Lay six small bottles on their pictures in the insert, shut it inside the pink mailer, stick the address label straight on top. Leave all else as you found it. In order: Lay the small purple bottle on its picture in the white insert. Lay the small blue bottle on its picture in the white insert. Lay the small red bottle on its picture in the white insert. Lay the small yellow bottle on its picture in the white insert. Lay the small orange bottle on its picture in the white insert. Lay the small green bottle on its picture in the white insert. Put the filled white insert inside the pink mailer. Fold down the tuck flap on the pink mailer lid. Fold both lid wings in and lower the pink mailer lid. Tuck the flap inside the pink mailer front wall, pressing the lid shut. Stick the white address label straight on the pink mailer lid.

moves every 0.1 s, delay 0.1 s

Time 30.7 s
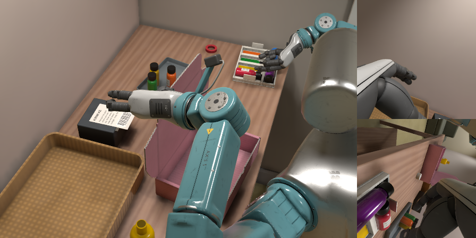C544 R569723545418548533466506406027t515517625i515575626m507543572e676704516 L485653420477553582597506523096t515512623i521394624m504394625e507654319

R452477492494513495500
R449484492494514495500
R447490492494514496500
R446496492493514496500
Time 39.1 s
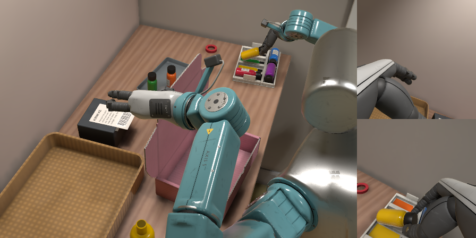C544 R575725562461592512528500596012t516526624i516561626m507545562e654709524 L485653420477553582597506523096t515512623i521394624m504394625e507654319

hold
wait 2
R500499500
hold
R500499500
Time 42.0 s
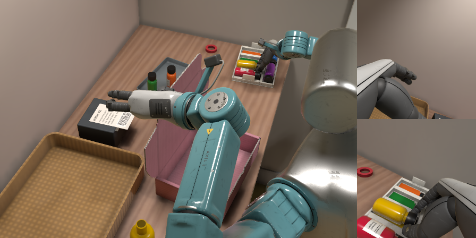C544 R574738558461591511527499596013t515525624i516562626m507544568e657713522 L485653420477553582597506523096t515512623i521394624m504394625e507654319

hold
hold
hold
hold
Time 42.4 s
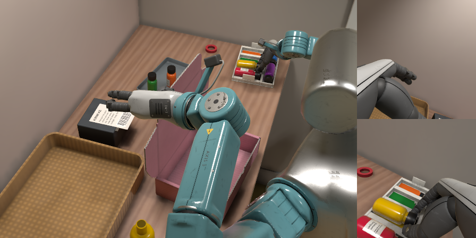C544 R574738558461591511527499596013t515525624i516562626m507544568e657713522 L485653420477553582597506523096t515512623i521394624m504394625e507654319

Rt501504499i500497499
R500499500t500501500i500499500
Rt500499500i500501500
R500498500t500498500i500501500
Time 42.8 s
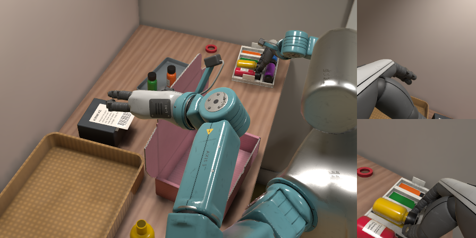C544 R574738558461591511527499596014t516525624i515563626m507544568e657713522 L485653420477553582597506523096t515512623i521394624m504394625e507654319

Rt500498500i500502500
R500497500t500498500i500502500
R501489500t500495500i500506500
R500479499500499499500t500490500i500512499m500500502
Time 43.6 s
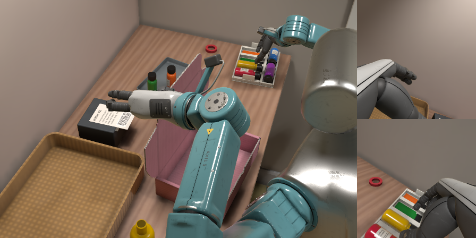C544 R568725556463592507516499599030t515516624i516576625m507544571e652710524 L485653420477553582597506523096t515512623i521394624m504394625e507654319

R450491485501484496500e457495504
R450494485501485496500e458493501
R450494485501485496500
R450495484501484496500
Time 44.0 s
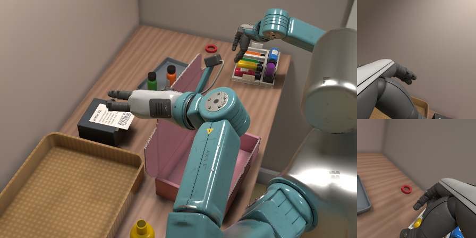C544 R548721550468595500493497600027t515518625i516576626m507544574e634707526 L485653420477553582597506523096t515512623i521394624m504394625e507654319

R450495484501484496500
R450495485501485497500
R450494485501485497500
R450494485501484497500
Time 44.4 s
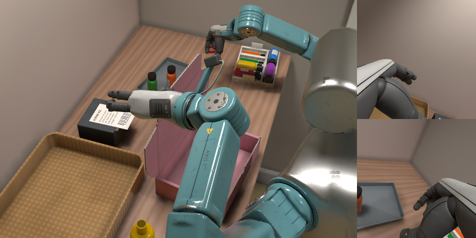C544 R527719543474596495470497595027t515518625i516576626m507544574e616704524 L485653420477553582597506523096t515512623i521394624m504394625e507653319

R449494484501484497500e460482485
R451494485501485496500
R459495488501485496500
R469497491501486497500
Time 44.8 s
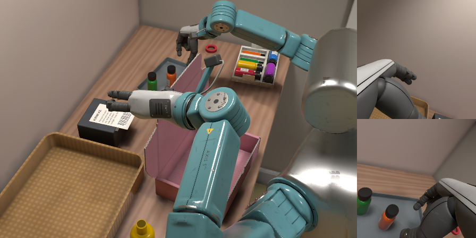C544 R506716537482598491449499586027t515518625i516576626m507544574e598697517 L485653420477553582597506523096t515512623i521394624m504394625e507654319

R483498495500491499500
hold
hold
hold
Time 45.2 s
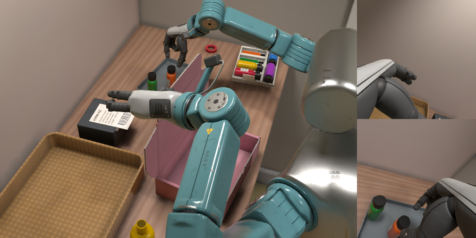C544 R500716535485598489440500580027t515518625i516576626m507544574e591693512 L485653420477553582597506523096t515512623i521394624m504394625e507654319

hold
R497513501t500505500i500495500
R494524502
R495523501t500505500i500495500
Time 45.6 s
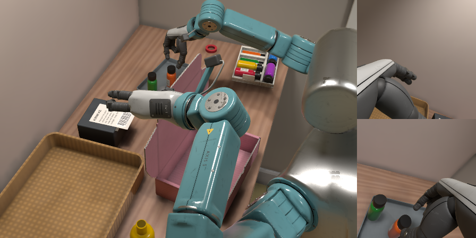C544 R500719535485598489440500580024t515520625i516574626m507544574e591694512 L485653420477553582597506523096t515512623i521394624m504394625e507654319

R498514500t500505500i500495500
R500507500t500504500i500495500
R500505500t500504500i500494500
Rt500505500i500494500
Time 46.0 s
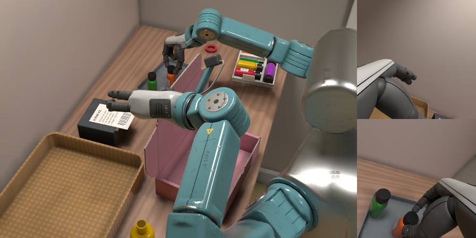C544 R499725535485598489440500580016t516525625i516568626m507544574e591698512 L485653420477553582597506523096t515512623i521394624m504394625e507654319

R500501500t500505500i500494500
Rt500501499i500498499
R500498500t500505498i500494498m500500499
R501487501t500510497i501490497m500500497
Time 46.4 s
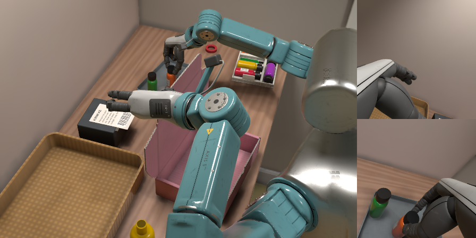C544 R499725535485598489440500580013t516527625i515565626m507544574e591699512 L485653420477553582597506523096t515512623i521394624m504394625e507654319

R505476503500501501500t501513497i502489497
R522477512501507504500i502489497m500500497
R539484523501513508500m500500497e540508526
R549492529501516511500m500500497e551514528
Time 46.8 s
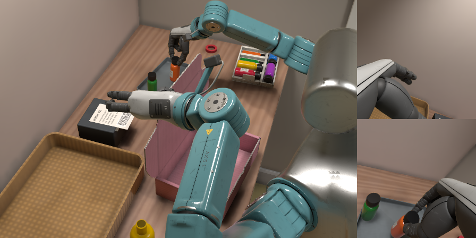C544 R504717538481598491446497584011t516528624i516564625m507544570e593697514 L485653420477553582597506523096t515512623i521394624m504394625e507654319

R551496529500516511500m500500497
R551498528500517511500
R550499529501517510500m500500497
R550500529501517510500
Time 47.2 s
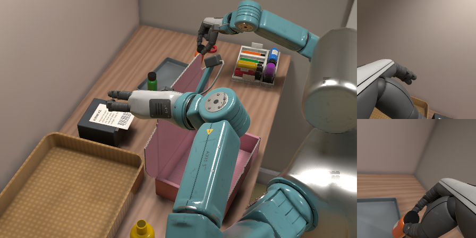C544 R525715551463593499469489594011t516528624i516564625m507544567e615703524 L485653420477553582597506523096t515512623i521394624m504394625e507654319

R550499529501516510500
R550500528501516511500m500500497e548507503
R549500528501517511500e547504500
R549501528501517511500
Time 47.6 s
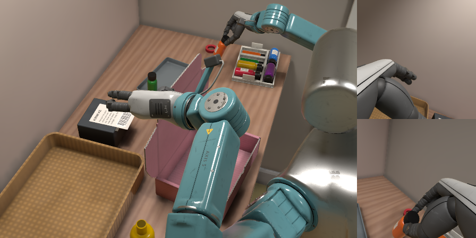C544 R546715563450586511494484599011t516528624i516564625m507544564e635708526 L485654420477553582597506523096t515512623i521394624m504394625e507654319

R549501529501517510500
R550503529500517510500
R546505527501515510500
R533513519501510506500
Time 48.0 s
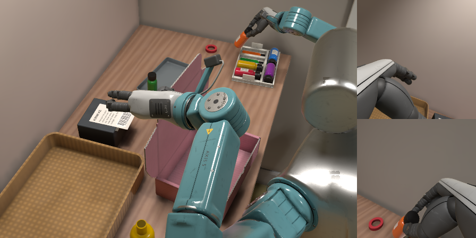C544 R566715576442577525521484596011t516528624i516564625m507544563e653710524 L485653420477553582597506523096t515512623i521394624m504394625e507654319

R518519510e519500494
R507515504
R502506501500500500500
hold
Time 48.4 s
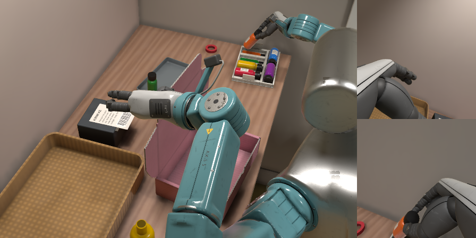C544 R574721580441575529527484595011t516528624i516564625m507544563e662710521 L485653420477553582597506523096t515512623i521394624m504394625e507654319

hold
R499509500t500510498i501490497m500501500
R501517499500499500500t501508498i501492498
R510521497t501506498i501493498
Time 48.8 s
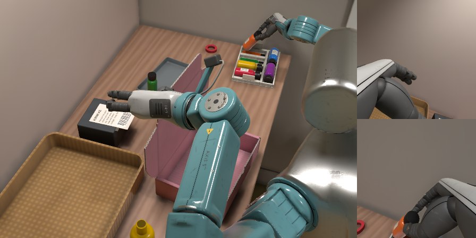C544 R573723580441575529527485595011t515528624i515564625m507545563e662710521 L485653420477553582597506523096t515512623i521394624m504394625e507653319

R521519496t501505499i501494499m500500501
R525520497t500505499i501495499m500500502
R520521498t499505499i500496499
R504512500t499504499m499499503
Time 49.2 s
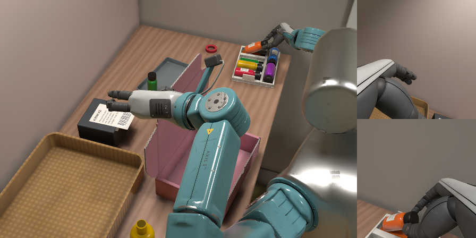C544 R581732578440575529527484595012t516527624i516564626m507545564e671710517 L485653420477553582597506523096t515512623i521394624m504394625e507654319

R491503503i500496499
R492507504m500499503
R500513502
R501510501
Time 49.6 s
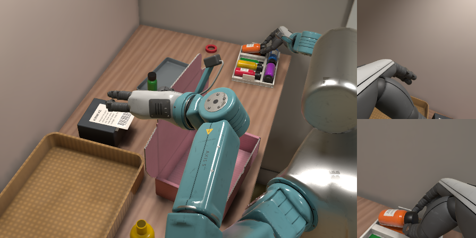C544 R580735579440575529527485595012t516527624i515564625m506543567e671711517 L485654420477553582597506523096t515512623i521394624m504394625e507654319

R497503501t500503500m500500501
R495502502
R497505502i501496499
R499505501m500500501
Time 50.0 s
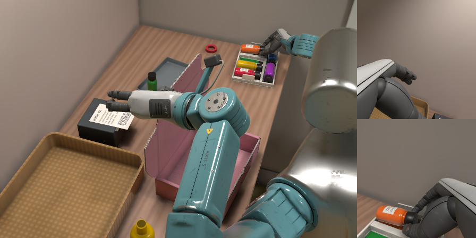C544 R579737580440575529527485595012t515527625i515564625m507543568e670713517 L485653420477553582597506523096t515512623i521394624m504394625e507654319

Rt500504499
hold
R500501500
hold
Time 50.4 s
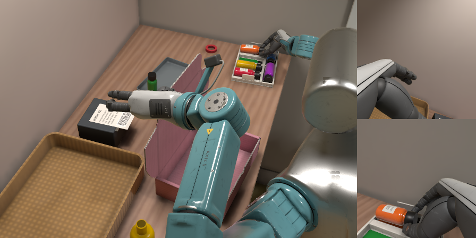C544 R579738580440575529527485595012t516527624i516564625m507543568e670713517 L485653420477553582597506523096t515512623i521394624m504394625e507653319

hold
hold
Rt499502500i500498500
R500500500t499500500i500499500
R500499500t500499500i500501500
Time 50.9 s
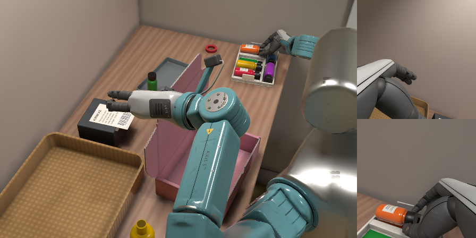C544 R579738580440575529527485595012t516527624i515565626m507543568e670713517 L485653420477553582597506523096t515512623i521394624m504394625e507654319

Rt500498500i500501500
R500498500t500497500i500502500
R500496500t500497500i500503500
R502488499t500492500i500509500m500500502
R502478497500499500500e503488503
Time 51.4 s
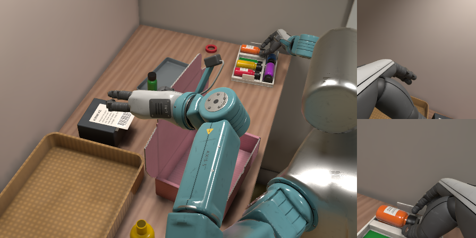C544 R579737580440575529527485595016t516524625i516567626m507543569e670713517 L485653420477553582597506523096t515512623i521394624m504394625e507654319

R492469491500495497500m500500504e496488506
R478466484499490495500m499500504e485493509
R464473478499488494500e472501512
R456484475499487493500t499500500e463505512
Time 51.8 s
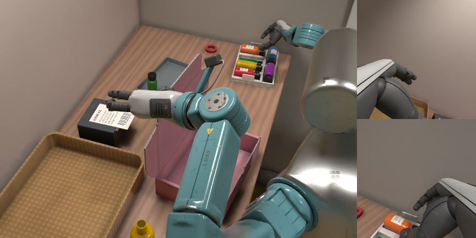C544 R576726576441577524519484597026t516518625i515575626m507543572e668709519 L485653420477553582597506523096t515512623i521394624m504394625e507654319

R451491474499487493500e457506511
R451492474500487494500e455504509
R451494474500487494500e454502508
R450494474499487493500e453499505
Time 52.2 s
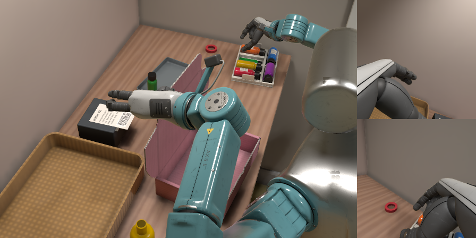C544 R556721565446583513499484599027t515518625i516575626m506543574e651711524 L485653420477553582597506523096t515512623i521394624m504394625e507653319

R450494474499488493500e452496503
R451494473499488494500e453494500
R451497473499487494500e454493497
R450497474500487494500e453490494
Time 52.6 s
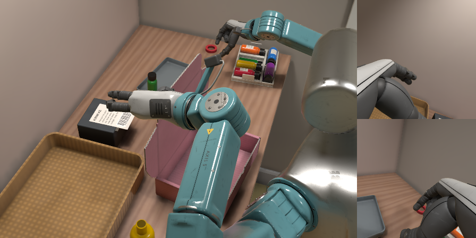C544 R536719554453588502480487597027t515518625i516575626m506543574e631710525 L485654420477553582597506523096t515512623i521394624m504394625e507654319

R450496474500487494500
R450497473499488494500
R450497473499488494500
R450496473500487494500
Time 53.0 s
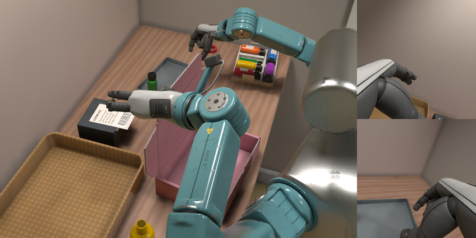C544 R515718542462592493461491592027t515518625i516575626m506543574e610705522 L485653420477553582597506523096t515512623i521394624m504394625e507654319

R450496473500487494500
R452497474500488494500
R459498478499488494500
R469498484499488495500
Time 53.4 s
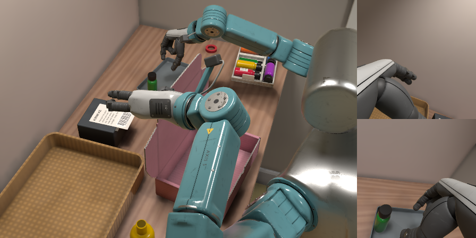C544 R494716531473595486444496583027t515518625i516575626m506543574e590697511 L485653420477553582597506523096t515512623i521394624m504394625e507654319

R483498492500493497500
R494499498
R499500501500500500500
hold
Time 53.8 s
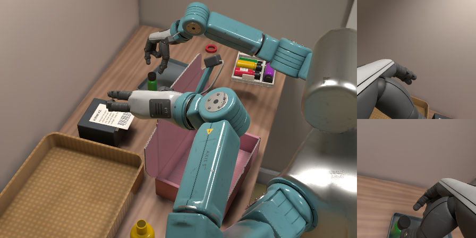C544 R486716526480597483435500576027t515518625i516575626m506543574e580691503 L485653420477553582597506523096t515512623i521394624m504394625e507654319

hold
hold
R496513500t500506500i499493500
R493523499e498506497
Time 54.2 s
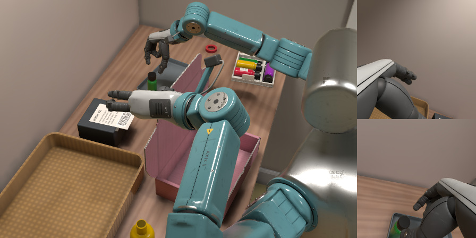C544 R486716527480596483435500576027t515518625i516575626m506543574e580691503 L485653420477553582597506523096t515512623i521394624m504394625e507654319

R494523499i500493500e500504499
R498514500t500505500i500492500e502503502
R500507501t500504500i500492500e502502501
R500504500500499500500t500505500i500492500
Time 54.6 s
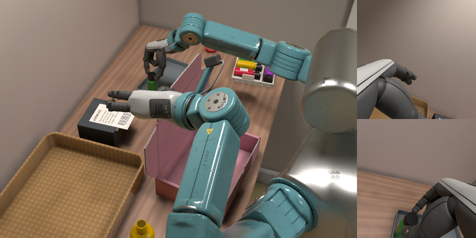C544 R484724526480596483435500576015t515525625i515566626m506543574e580693502 L485653420477553582597506523096t515512623i521394624m504394625e507654319

R500502500t500505500i500496499
R500503500500500500500t500504499i501494498
R500502500t501508498i502489497m500500498
R501499500t501512496i503486495m500500497
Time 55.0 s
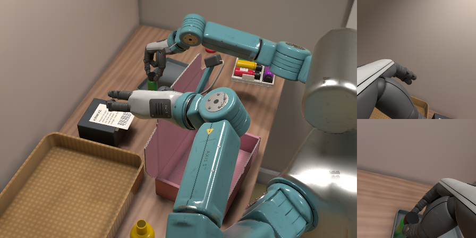C544 R484725526480596483435500576012t515526625i515563626m506543574e580693502 L485653420477553582597506523096t515512623i521394624m504394625e507654319

R502489501i502487496
R505478503500501501500m500500497
R519476510500506504500m500500497
R535483518499511506500m500500497
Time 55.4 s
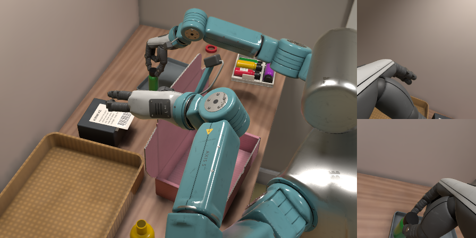C544 R485719527479596483436499577012t515526624i516561625m506544570e581691503 L485653420477553582597506523096t515512623i521394624m504394625e507654319

R547492523499514508500
R550496524499515509500m500500497
R551498525499516509500
R552499525499516509500
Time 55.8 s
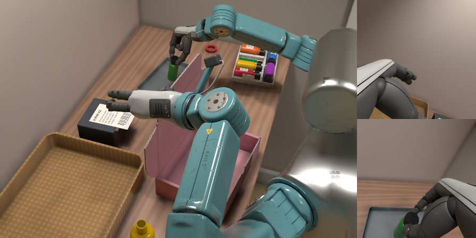C544 R504715537464593488453493588012t515526624i516561625m506544567e599698517 L485653420477553582597506523096t515512623i521394624m504394625e507654319

R552499525499516509500m500500497
R551499525499515509500
R551500525499515509500
R551500525499516509500m500501498e549509506
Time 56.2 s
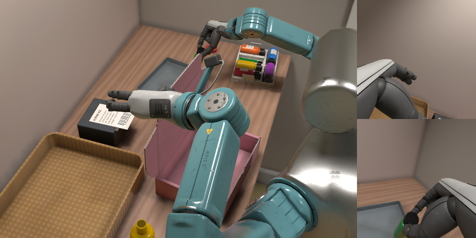C544 R525715547450587497476489596012t515526624i516561625m506544564e620706525 L485653420477553582597506523096t515512623i521394624m504394625e507654319

R551500525499516509500e549506503
R550501525499516509500e548505500
R550501524499516509500
R550501524499515509500
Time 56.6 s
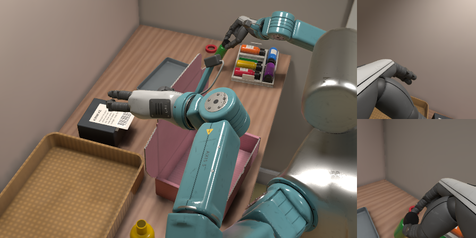C544 R546715558439579510500488599012t515526624i516561625m506545563e640709526 L485653420477553582597506523096t515512623i521394624m504394625e507654319

R550502524499515509500
R548505524499515509500
R536512518499511506500
R520519510e523497493
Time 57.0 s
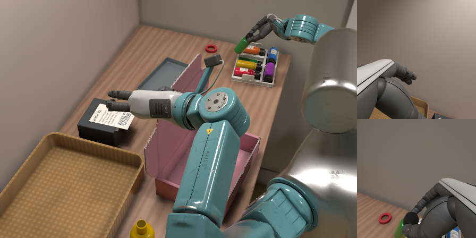C544 R566716568433571522523491597012t515526624i516561625m506545563e659709522 L485653420477553582597506523096t515512623i521394624m504394625e507654319

R508516504
hold
hold
hold
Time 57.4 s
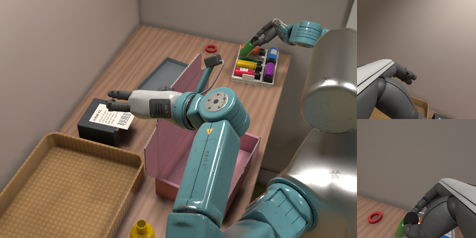C544 R570721570433570523525492597012t515526624i516561625m506545563e665709520 L485653420477553582597506523096t515512623i521394624m504394625e507654319

R500509500t501511498i502490497
R502517500t500509499i501492498
R511521498t501507499i501493498
R521519496t500506499i500494499m500500501
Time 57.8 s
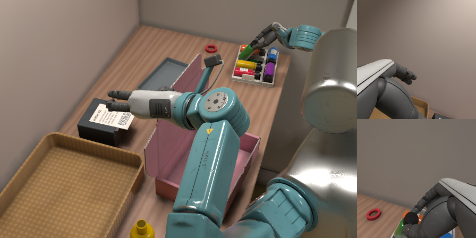C544 R570725570433571523525492597013t515526625i516562626m506545563e666710520 L485654420477553582597506523096t515512623i521394624m504394625e507654319

R525520495i500495499m500500502
R520521496500500500500t500505499m500500503
R504513500
R491504503t500504499m500499503
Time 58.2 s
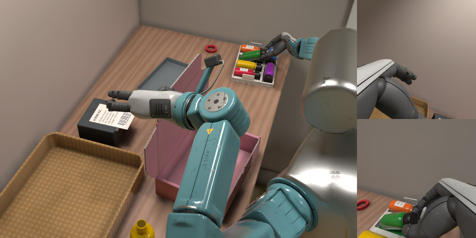C544 R579733568433570524525491596013t516526625i515563626m506545565e676707516 L485653420477553582597506523096t515512623i521394624m504394625e507654319

R492507503i501495499
R500513501
R501510501i501496499m500500502
R496503501
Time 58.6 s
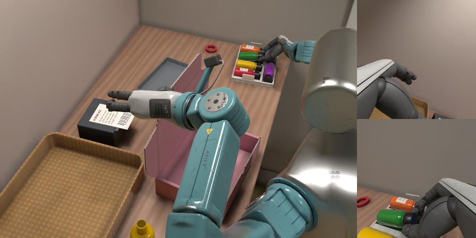C544 R577737569433570524525492596013t516526624i516563626m506544567e674709516 L485653420477553582597506523096t515512623i521394624m504394625e507654319

R495503501
R497506501
hold
hold
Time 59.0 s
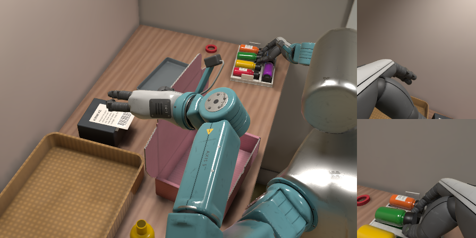C544 R576738570433570523525492596013t516526624i516563626m506544568e673711516 L485653420477553582597506523096t515512623i521394624m504394625e507654319

hold
hold
hold
hold
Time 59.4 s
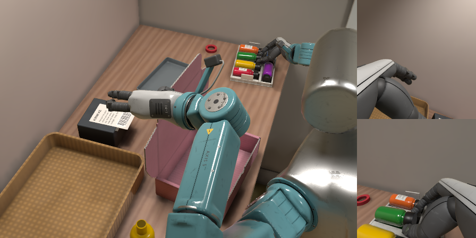C544 R576738570433570524525492596013t516526624i516563626m506544568e672711516 L485653420477553582597506523096t515512623i521394624m504394625e507654319

hold
hold
hold
hold
